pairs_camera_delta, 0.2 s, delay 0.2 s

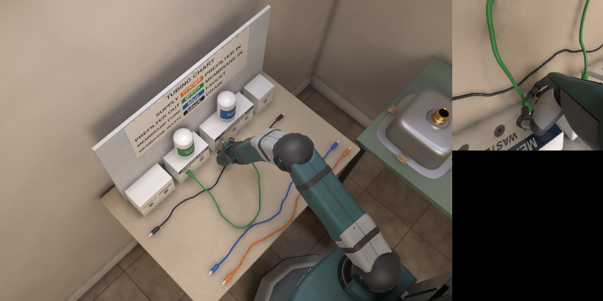R 0 -20 1621, -2 -56 83, -52 72 47, 5, tips 17 30 106, 20 55 108, 7 45 63. Camera 2287, 1 -42 -91

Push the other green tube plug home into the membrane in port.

position x=-3 y=-3 z=+1 rotation rx=-0.1 ry=-0.2 rz=-0.1 grip=-5 thumb thumb_x=-1 thumb_y=+4 thumb_z=-2 index index_x=+1 index_y=-10 index_z=-6 middle middle_x=+0 middle_y=+0 middle_z=+0
